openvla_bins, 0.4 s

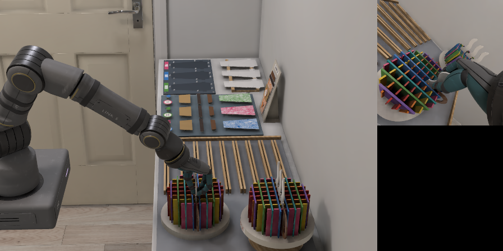R 21 164 1523, -3 84 54, 100 -2 9, 0, tips 12 32 104, 17 44 104, 3 43 103. Base. Camera 1811, 0 -87 -49

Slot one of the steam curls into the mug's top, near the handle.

128 129 128 128 128 128 0 127 122 130 129 131 129 128 130 130 128 128 128
